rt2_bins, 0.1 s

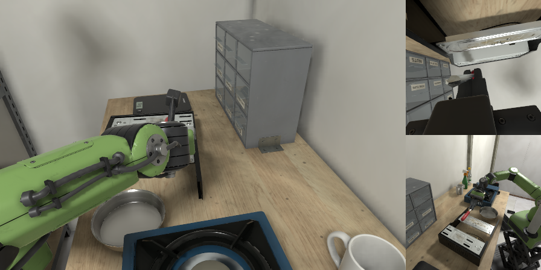R 204 466 987, -57 63 -53, -74 -67 0, 5. Camera 563 84 1335, -48 69 -54, 83 56 -2

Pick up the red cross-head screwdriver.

0 125 124 127 128 128 142 255
